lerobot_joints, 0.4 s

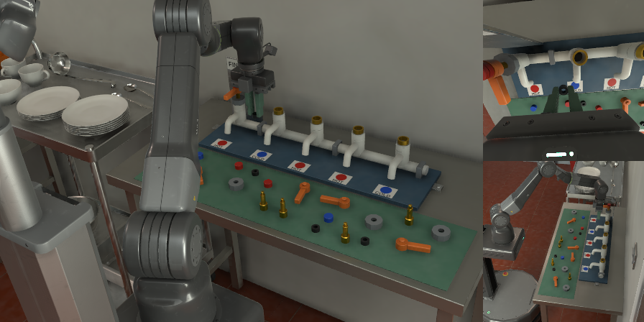R joints -25 54 54 0 72 25, 674 215 118, 0 0 -100, 0 -100 0, 17. Torso joints 452. Base. Camera -482 -611 894, 66 51 -55, 56 -82 -9
{"j1.pos": -25.1, "j2.pos": 54.1, "j3.pos": 54.0, "j4.pos": -0.1, "j5.pos": 72.1, "j6.pos": 25.2, "grip.pos": 16, "t1.pos": 451.7, "forward.pos": 0.0, "left.pos": 0.0, "turn_left.pos": 0.0}

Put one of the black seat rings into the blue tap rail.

{"j1.pos": -20.9, "j2.pos": 57.8, "j3.pos": 41.2, "j4.pos": -0.2, "j5.pos": 81.0, "j6.pos": 21.0, "grip.pos": 7, "t1.pos": 451.7, "forward.pos": -0.2, "left.pos": 0.0, "turn_left.pos": 0.0}
